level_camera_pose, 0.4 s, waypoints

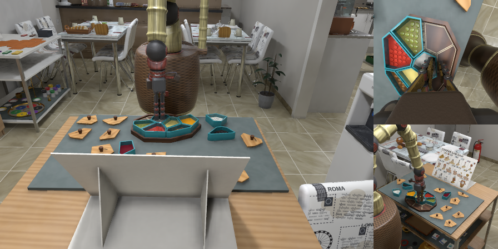R -107 536 1052, 1 100 1, -26 0 97, 15. Base. Camera 599, 1 48 87, 100 -3 0
R473634513501600501474500597015 B500500500

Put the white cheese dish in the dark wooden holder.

R473630513
